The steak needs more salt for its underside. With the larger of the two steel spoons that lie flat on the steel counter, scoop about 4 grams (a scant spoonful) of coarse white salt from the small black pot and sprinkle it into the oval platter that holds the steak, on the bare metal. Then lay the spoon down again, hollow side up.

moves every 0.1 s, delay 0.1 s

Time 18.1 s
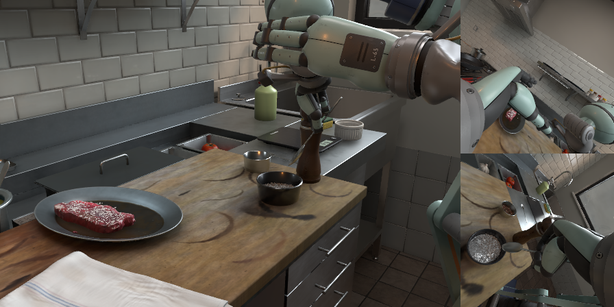C519 R542563463532595503503496600000t518537606i519556608m506545564r490543557e542480507 L524514397477517596594529518096t515512623i521394624m504394625r487393622e612570322

R501509496500496502500
R500518494501493504500
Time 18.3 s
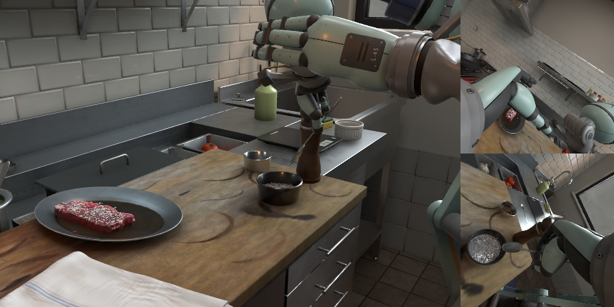C519 R542563463532595503503496600000t518537606i519556608m506545564r490543557e542480507 L524514397477517596594529518096t515512623i521394624m504394625r487393622e612570322

R500520496501495501500
R499517499500499497500
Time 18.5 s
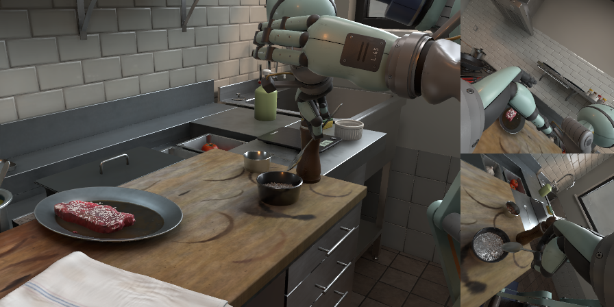C519 R542567462529596505498495600000t518537606i519556608m506545564r490543557e540482504 L524514397477517596594529518096t515512623i521394624m504394625r487393622e612570322

R500516500
R501515501499500498500
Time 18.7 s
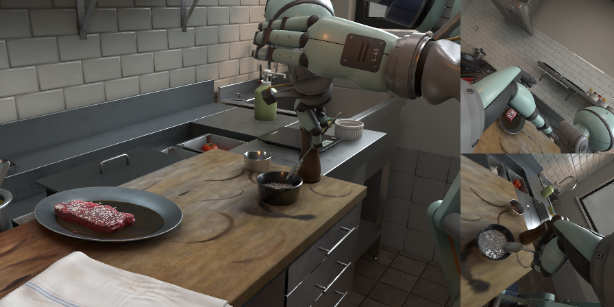C519 R541571461531595506497495600000t518537606i519556608m506545564r490543557e539485503 L524515397477517596594529518096t515512623i521394624m504394625r487393622e612570322

R501514501500500500500
R501513500500500503500
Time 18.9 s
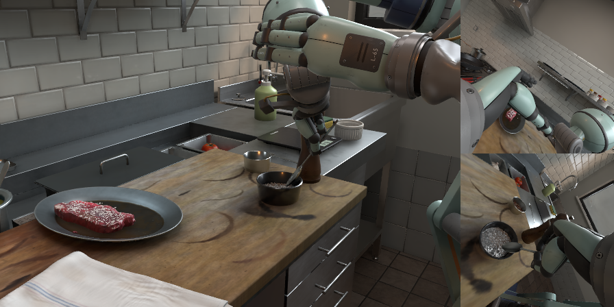C519 R541575462533594505497496600000t518537606i519556608m506545564r490543557e539488502 L524515397477517596594529518096t515512623i521394624m504394625r487393622e612570322

R503511499500500505500
R504509500501500508500
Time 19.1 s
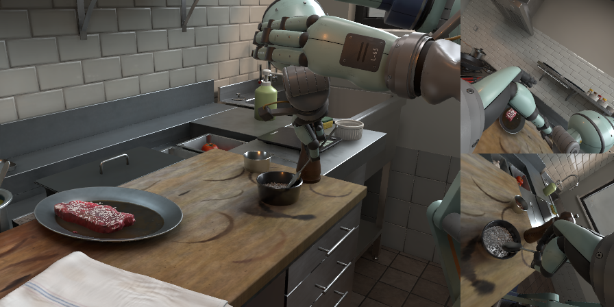C519 R541578462531595505497495600000t518537606i519556608m506545564r490543557e538490502 L524515397477517596594529518096t515512623i521394624m504394625r487393622e612570322

R504508500501500511500
R504508500502500514500
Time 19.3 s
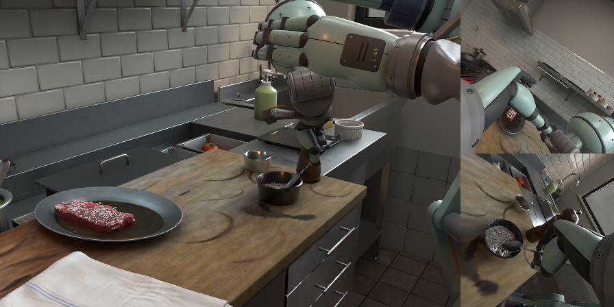C519 R541580462526596506497494600000t518537606i519556608m506545564r490543557e538490500 L524515397477517596594529518096t515512623i521394624m504394625r487393622e612570322

R502508500502500515500e499499483
R501508500502500514500e499500484
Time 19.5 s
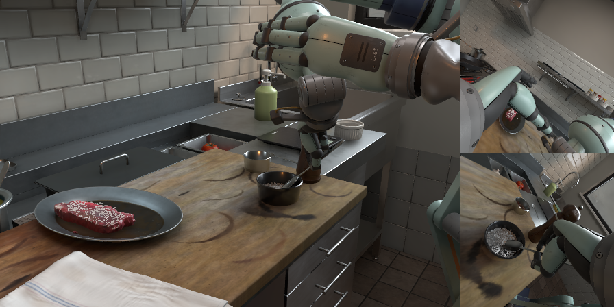C519 R541582462516598507498493600000t518537606i519556608m506545564r490543557e538490498 L524514397477517596594529518096t515512623i521394624m504394625r487393622e612570322

R497507500502500513500e498506488
R494508501502500513500
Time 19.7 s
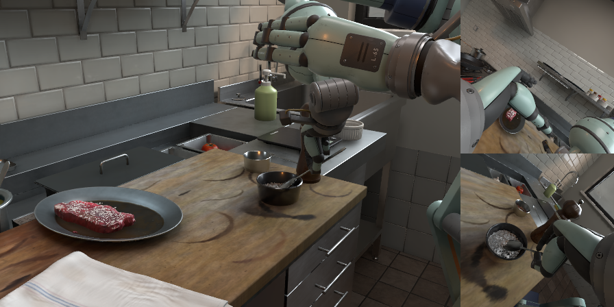C519 R541584462505599509499491600000t518537606i519556608m506545564r490543557e538489495 L524515397477517596594529518096t515512623i521394624m504394625r487393622e612570322

R493508502501500512500e497514495
R494507501501500510500e497518498
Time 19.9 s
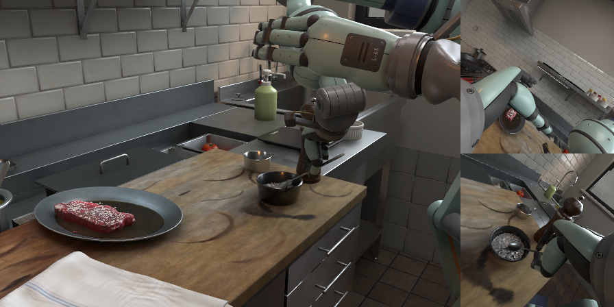C519 R539586462495599510500490599000t518537606i519556608m506545564r490543557e537490493 L524514397477517596594529518096t515512623i521394624m504394625r487393622e612570322

R495505501501500508500e498514498
R497503501501500506500e498509500
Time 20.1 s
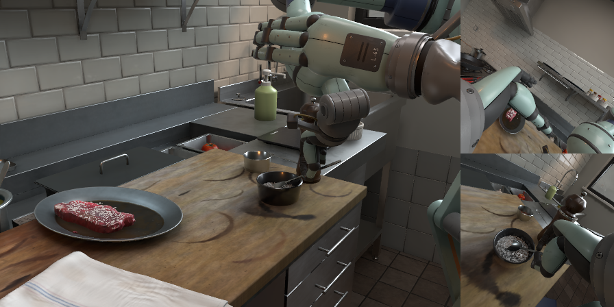C519 R537588462488599511501489599000t518537606i519556608m506545564r490543557e537493492 L524514397477517596594529518096t515512623i521394624m504394625r487393622e612570322

R500501500501500505500
R503500500501500507500e498510500
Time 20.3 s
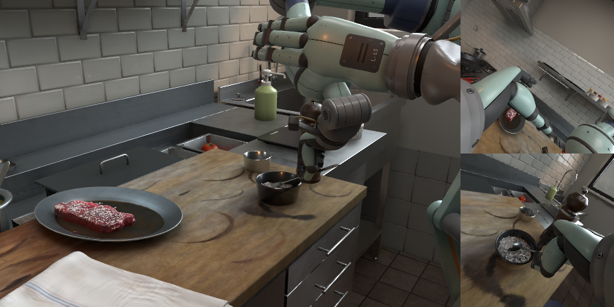C519 R535589462482598512501488599000t518537606i519556608m506545564r490543557e536495492 L524514397477517596594529518096t515512623i521394624m504394625r487393622e612569322

R505500500501499509500e499516498
R506499500501500511500e499512495
